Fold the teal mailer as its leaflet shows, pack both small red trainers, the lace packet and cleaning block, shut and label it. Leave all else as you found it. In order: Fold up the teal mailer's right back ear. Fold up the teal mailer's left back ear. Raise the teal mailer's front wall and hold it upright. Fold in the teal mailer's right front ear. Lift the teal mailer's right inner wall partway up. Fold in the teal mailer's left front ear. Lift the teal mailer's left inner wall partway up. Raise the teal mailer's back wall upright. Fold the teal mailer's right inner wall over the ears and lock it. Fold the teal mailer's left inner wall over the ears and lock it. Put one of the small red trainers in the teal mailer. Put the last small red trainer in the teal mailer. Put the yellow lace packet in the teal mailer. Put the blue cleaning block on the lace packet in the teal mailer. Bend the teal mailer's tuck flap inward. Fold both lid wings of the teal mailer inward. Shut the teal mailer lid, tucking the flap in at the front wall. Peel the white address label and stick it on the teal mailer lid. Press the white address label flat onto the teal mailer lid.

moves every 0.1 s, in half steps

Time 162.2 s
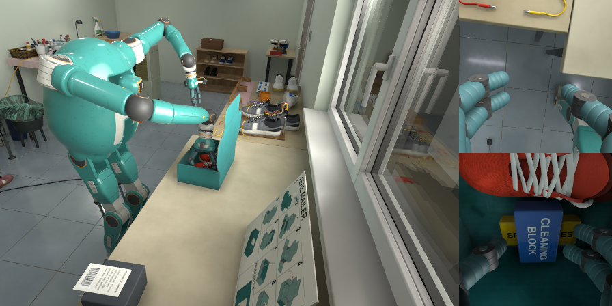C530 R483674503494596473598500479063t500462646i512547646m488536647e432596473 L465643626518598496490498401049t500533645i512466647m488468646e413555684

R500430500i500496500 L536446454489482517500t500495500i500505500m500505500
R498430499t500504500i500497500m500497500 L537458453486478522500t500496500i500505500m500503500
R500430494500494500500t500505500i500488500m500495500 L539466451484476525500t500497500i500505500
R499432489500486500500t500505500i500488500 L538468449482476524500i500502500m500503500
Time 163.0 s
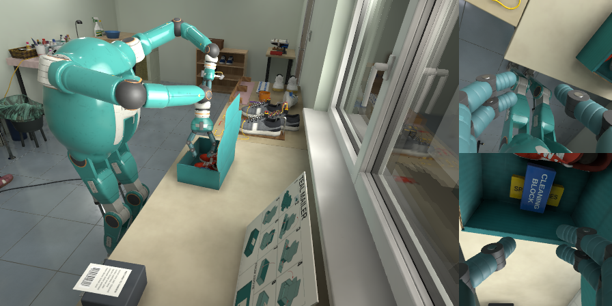C530 R483651499503596474600498505040t500471646i512529647m488528647e430581462 L480627604488596474529478407038t500528645i512473647m488473646e434553671

R498476487503464497500t500505499i500498500m500497500 L534470450483476523500
R498476487503462497500t500501500m500499500 L533470452484476525500
R497478485501462498500 L536470452484474525500e538500464
R499478483501464498500t500498500 L539470451483474523500e535500464
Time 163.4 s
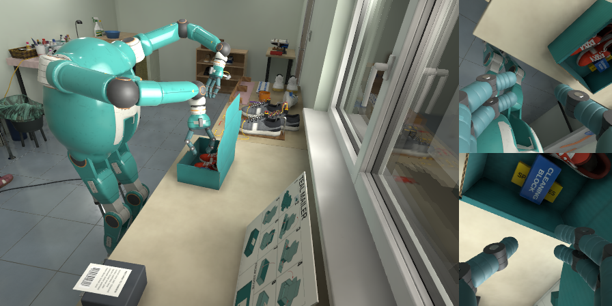C530 R483646496512597477594496533037t500473646i512527647m488527647e426577455 L487620593477589460550475417038t500528645i512473647m488473646e442553664

R497478485503464497500 L539470451483476523500
R497476485503464497500 L537472453482476524500
R497478485503464497500 L539474454482474524500
R499478483500462497500e476480469 L542474454483474523500
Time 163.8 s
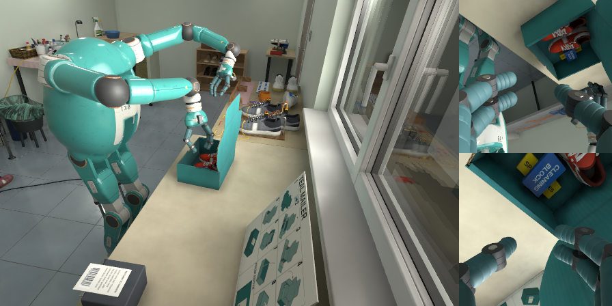C530 R483641493520596483582493557038t500472646i512527647m488527647e422574448 L495614583471578444568476431038t500528645i512473647m488473646e449555657

R499480483500462497500e475480471 L543474455485476524500
R499478483503464497500 L543474455484476525500
R497480482504464498500 L543476455482476524500
R497480482501464498500 L543476455483474523500
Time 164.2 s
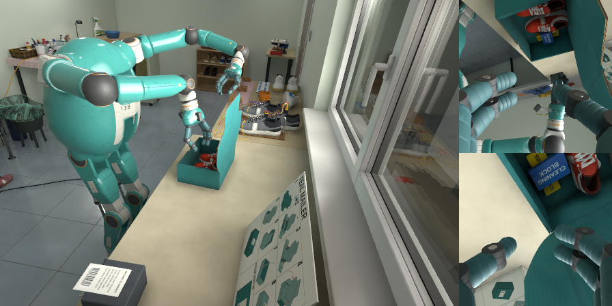C530 R482636489526596491563490577038t500472646i512527647m488527647e416571441 L505608572469565430583483447038t500528645i512473647m488473646e456559649

R497478482501464498500 L543476455483474523500
R497478485503462497500 L542476454482474524500
R499480483503462497500 L541480451484476525500
R500480482501464498500 L541482448483476523500
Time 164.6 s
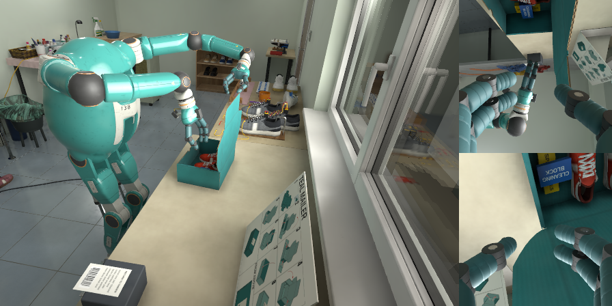C530 R482631486530595500539488591038t500472646i512527647m488527647e410569435 L514603562472550418593494465038t500528645i512473647m488473646e461564641

R500480482501464498500 L539486439487480518500
R499480483503462497500 L536492433490484515500
R500478482503462497500 L523496448
R501478480501464496500
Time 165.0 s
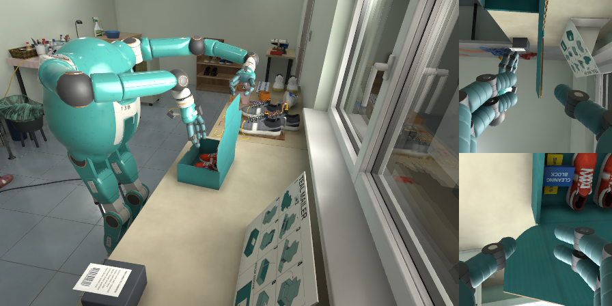C530 R482627482531595509513486598038t500472646i512527647m488527647e405569431 L520601550476543413597501474038t500528645i512473647m488473646e465569631

R503478481501464496500 L501498498498498499500
R501480483501462498500e485492490
R504482480501462498500
R507480480503464497500
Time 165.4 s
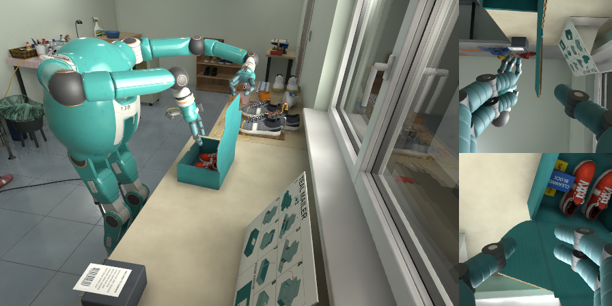C530 R483623479529594517488485598038t500472646i512527647m488527647e401567429 L520601551477542412597500475038t500528645i512473647m488473646e465569631

R508482481503462497500
R510482482501462496500
R513484482500462497500
R516484482501462498500
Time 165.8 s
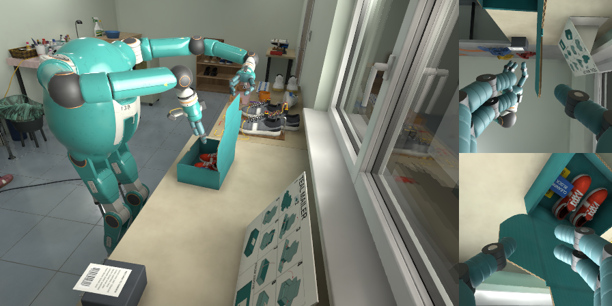C530 R485619474525593527459485590038t500472646i512527647m488527647e401569429 L520601550477542412597500475038t500528645i512473647m488473646e465568631

R517486483503464497500
R519488484501462496500
R520490483501462496500
R521490484501462498500
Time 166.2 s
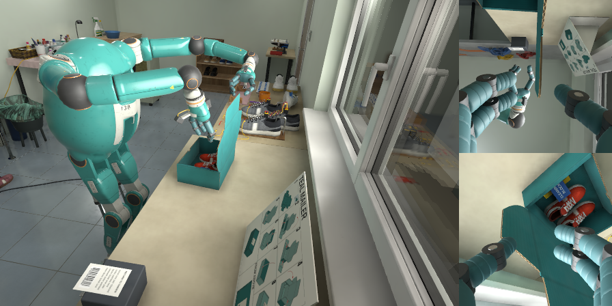C530 R489616471518592535435485575038t500472646i512527647m488527647e405570431 L520601550477542412597500475038t500528645i512473647m488473646e465568631

R524492484501464498500
R529496488501464496500
R536512491501470496500
R544526495500478497500
